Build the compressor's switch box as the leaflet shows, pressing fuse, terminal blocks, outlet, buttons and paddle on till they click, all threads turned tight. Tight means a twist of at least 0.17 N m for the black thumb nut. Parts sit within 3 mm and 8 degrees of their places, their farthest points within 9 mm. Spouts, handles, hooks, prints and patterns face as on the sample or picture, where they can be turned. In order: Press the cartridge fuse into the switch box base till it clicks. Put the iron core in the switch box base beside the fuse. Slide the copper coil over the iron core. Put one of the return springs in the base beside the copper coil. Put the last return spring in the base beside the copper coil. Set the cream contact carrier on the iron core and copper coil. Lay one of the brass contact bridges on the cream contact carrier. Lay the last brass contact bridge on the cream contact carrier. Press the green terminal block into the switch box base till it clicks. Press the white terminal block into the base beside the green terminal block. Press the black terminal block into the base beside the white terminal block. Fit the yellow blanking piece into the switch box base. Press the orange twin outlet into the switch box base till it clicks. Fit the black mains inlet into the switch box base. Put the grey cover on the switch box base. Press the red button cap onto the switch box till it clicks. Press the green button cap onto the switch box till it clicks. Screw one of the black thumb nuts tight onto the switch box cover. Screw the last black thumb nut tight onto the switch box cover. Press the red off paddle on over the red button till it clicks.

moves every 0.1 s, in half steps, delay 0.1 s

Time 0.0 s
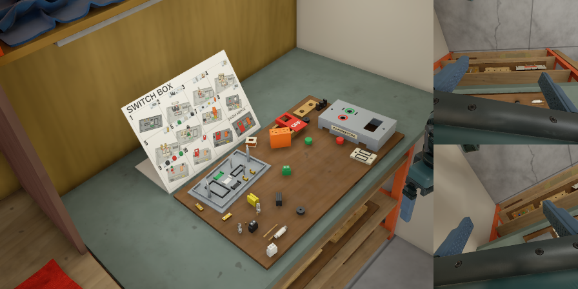C540 R665673461500600500412500453110e732630492 L590683401501600500412501453110e603631327

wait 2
B502503501
B504506502
B506509503
B508511504
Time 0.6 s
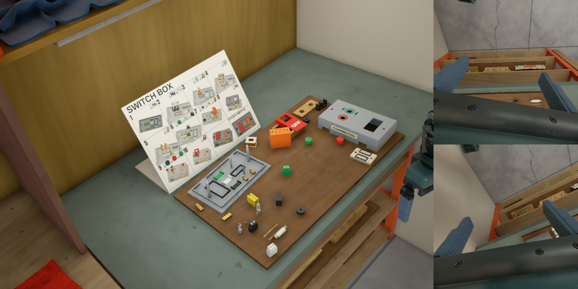C540 R662673461500600500412500452110e730630492 L588683401501600500412501453110e602631327

B509514504
B511517505
B513519506
B514522507
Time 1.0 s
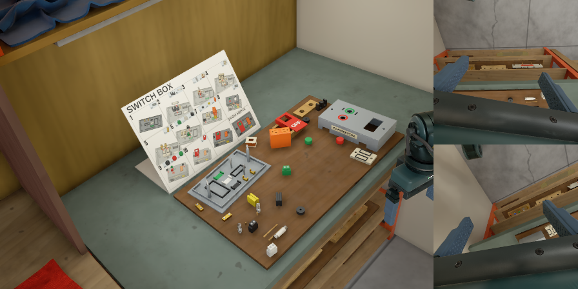C540 R652673461500600500413500451110e718630493 L578683399501600500413501451110e593631326

B515524508
B517526509
B519528509
B520530509
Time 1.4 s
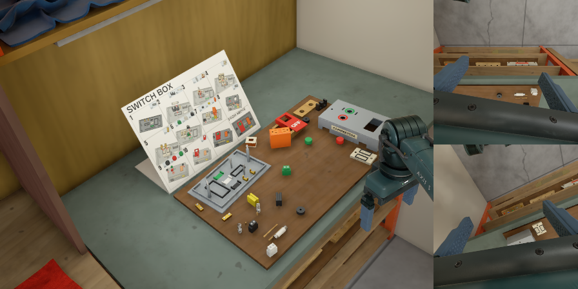C540 R638673460500600500414500449110e706630494 L567683397501600500414500449110e585631324

B520532510
B522534511
B523535512
B523536512
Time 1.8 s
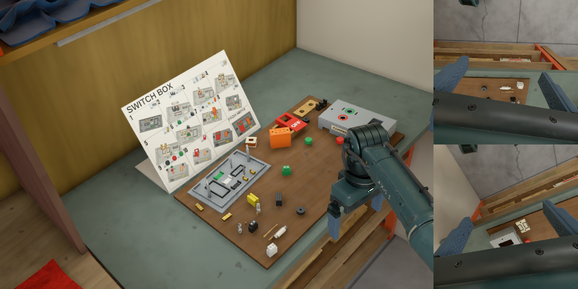C540 R619673459500600500416500446110e686630495 L549683393501600500416501447110e570631321

B524537512
B525538512
B525539512
B525539513
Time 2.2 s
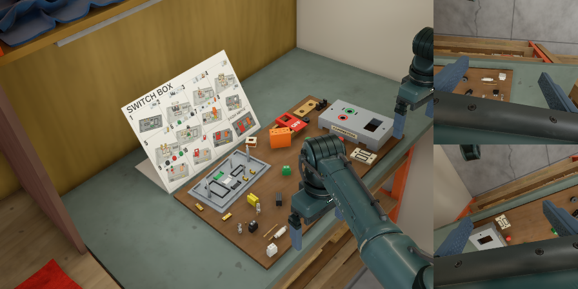C540 R596673457500600500418500443110e663630495 L529683389501600500418501443110e553631318

B525539513
B526539513
B526539512
B525539512
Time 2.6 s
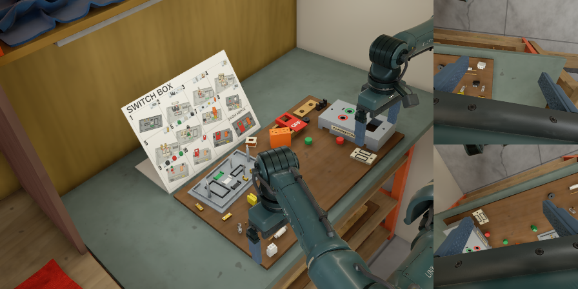C540 R573673453500600500420500440110e638630495 L508683383501600500420501440110e535631313

B524538512
B524538512
B524536512
B523535512
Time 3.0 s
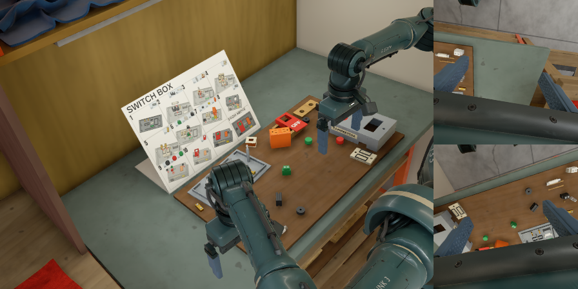C540 R551673449500600500422500437110e614630493 L489683377501600500422501437110e518631307

B522534511
B521532510
B520530510
B518528509
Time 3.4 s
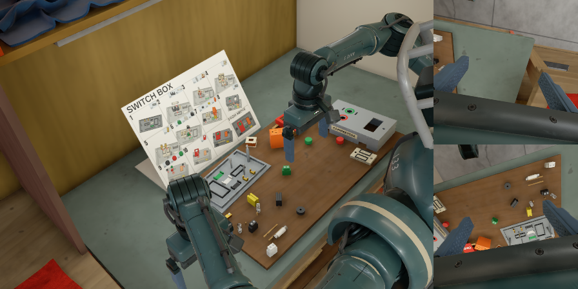C540 R531673445500600500425500434110e592630491 L472683370501600500424501435110e503631302

B517527509
B516524508
B514522507
B512519506
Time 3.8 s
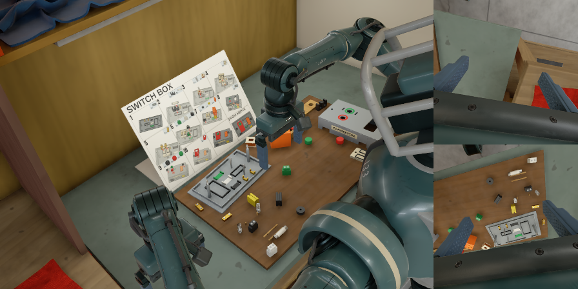C540 R516673442500600500426500432110e575630489 L459683365501600500426501433110e491631298

B511517505
B510514505
B508511504
B506509503
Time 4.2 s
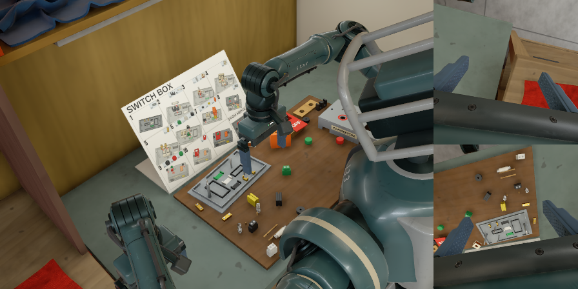C540 R507673439500600500427500431110e564630487 L451683362501600500427501431110e484631294

B504506502
hold
hold
hold
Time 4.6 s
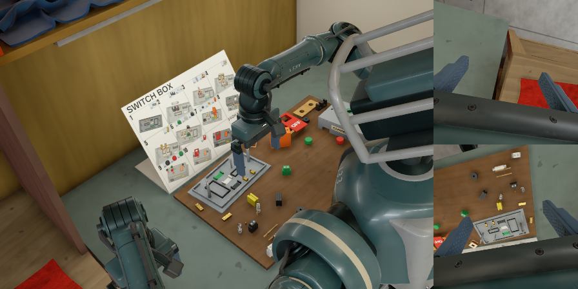C540 R504673438500600500428500431110e560630487 L448683361501600500428501431110e481631293

hold
hold
hold
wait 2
L501504501501496499500
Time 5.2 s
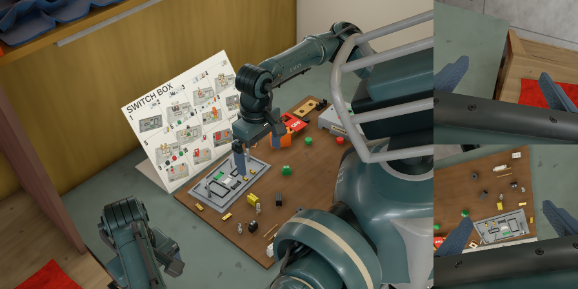C540 R504673438500600500428500431110e561630487 L448683361501600500427501431110e481631293

L506512503503492497500e496516496
L510518507504488496500e490532493
L513524513506484494500e486538495
L517530517506480491500e483542497
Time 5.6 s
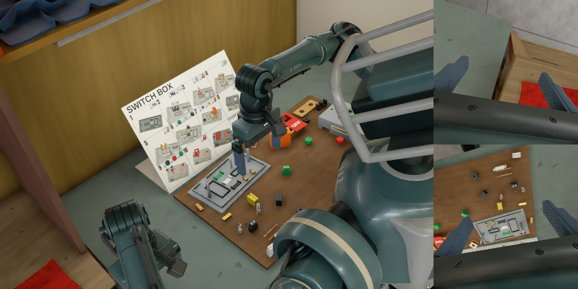C540 R504673438500600500428500431110e561630487 L450685362502600502431503427110e480635293

L522534524506476489500e477552500
L527536532506476489500e475556503
L530536541504476490500e469556512
L535534548501476490500e462554522
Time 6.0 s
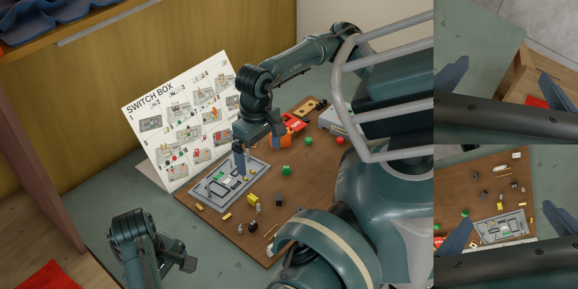C540 R504673438500600500428500431110e561630487 L454692367509599507446511417110e475646293

L539530552501478490500e459550530
L540524553498480493500
L542518555496482496500
Re501500501 L542514552494484500500e457524553
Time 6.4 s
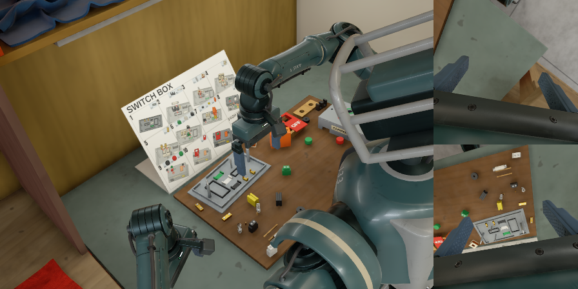C540 R504673438500600500428500431110e561630487 L462699378514599509461514409110e466657299

L540510548494484503500e458512551
Re501500501 L537506545493484507500e461500557
L530506535492488509500e464492554
Re500500500 L524502527493488510500e474488547
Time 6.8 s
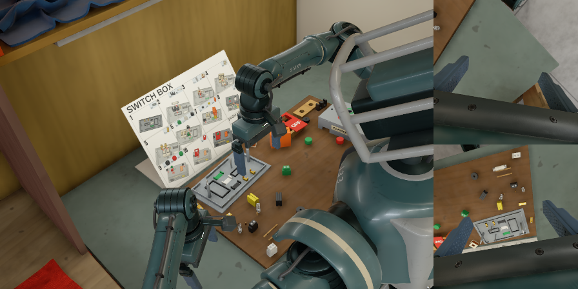C540 R504673438500600500428500431110e561630487 L471702388511599506472509404110e457660312

L520500520496490510500e482486538
L516500513496492510500e486486531
L510500510496492507500e489488526
L506500506497494506500e493492518
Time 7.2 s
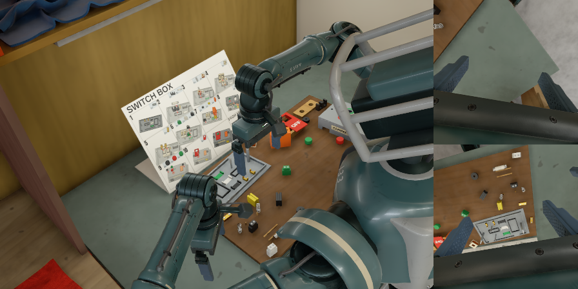C540 R504673438500600500428500431110e561629487 L475702393503600502479502402110e452657321

L503498503e497494509
Le500494503
L500500500
hold
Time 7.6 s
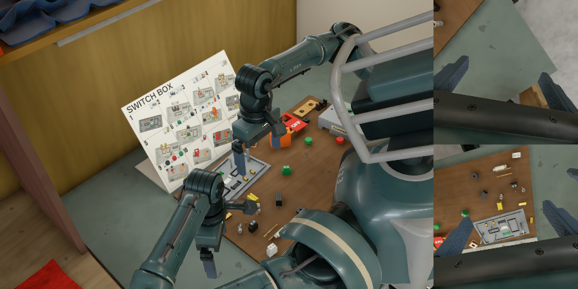C540 R504673438500600500428500431110e561630487 L476702394500600500482500402110e451655323

hold
R509500517500512500460 L517500514500508500460
R517498537500526500460 L536500532500516500460
R526500556500538500460 L553504552497526500460
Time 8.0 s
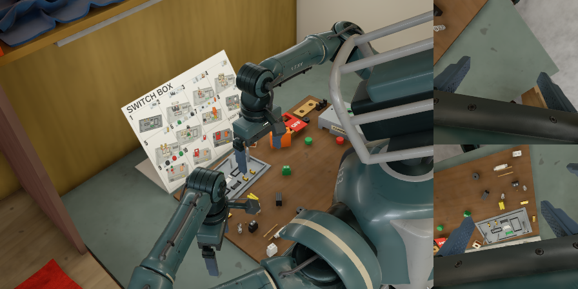C540 R505673441500600500423500436100e562630488 L479702396500600500478500402101e451655325

R531504566500546500461 L564512563499532499463
R535506570500550500500 L572520567500532500500
R536508572500554500500 L573524566500532500500
R535508573500554500500 L573530566500534500500
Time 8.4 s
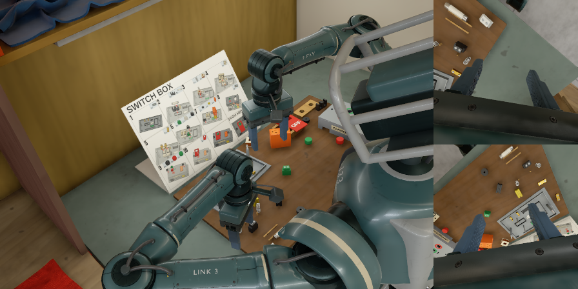C540 R513674455499600500406500467064e573630495 L493705409500600499456499410065e446654348

R533508575500552500500e563502525 L569536564500534500500e516510616
R535510573500552500500e563502522 L566544561500532500500e524516607
R535510573500552500500e560506519 L562552557501528499500e528526594
R535512573500552500500 L550556546501522499500
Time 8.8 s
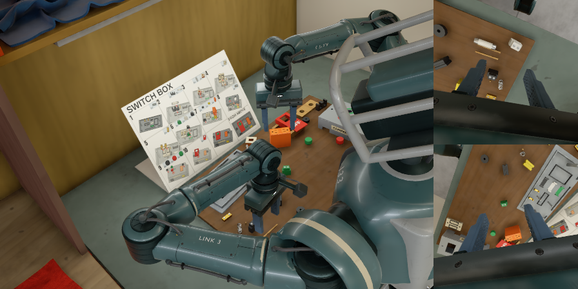C540 R520676472499600500400499507057e587631501 L508714423499600498435498424060e449657375

R535512573501552499500 L534556531501516499500
R533512572500552497500 L519546518501510499500
R533512572500552500500 L507534507
R535514573500552500500 L501518501
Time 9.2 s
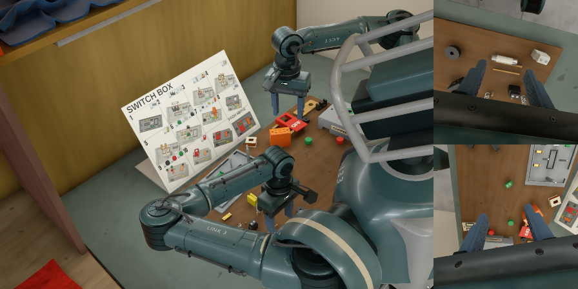C540 R528679488500600500411500546057e599634504 L515725430500600499427499431060e454664386

R535514573500552500500 L500504500500500500500
R533516575500552500500
R535516573501552499500e538508501 L500500500
R535516573501552499500e534506500
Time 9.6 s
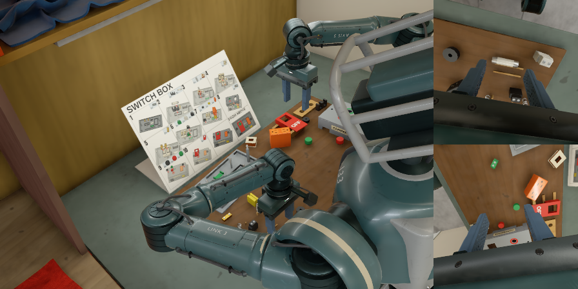C540 R536682505500600499437500578057e609638506 L515726430500600499427499431060e454665387

R533516572501552501500e531510500
R533520572500552500500
R533520575500552500500
R533522575501552499500
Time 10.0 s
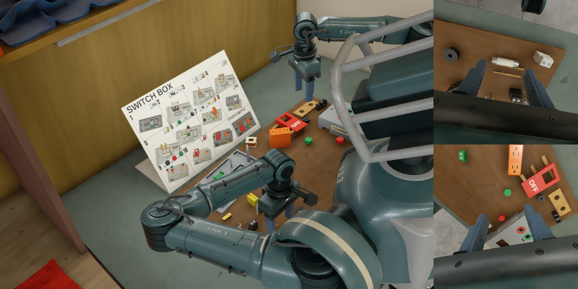C540 R544686521500600499473501596057e616640506 L515726430500600499427499431060e454666387

R533522572501552499500
R533524572500550500500
R535528573501550501500
R533530572503550500500
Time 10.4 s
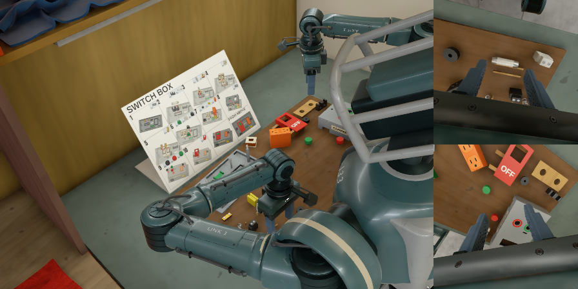C540 R552692537500600499512501599057e619644506 L515726430500600499427499431060e454665387

R533532572500550500500
R532534570500550500500
R532540570501550499500e486508503
R529546568501548499500
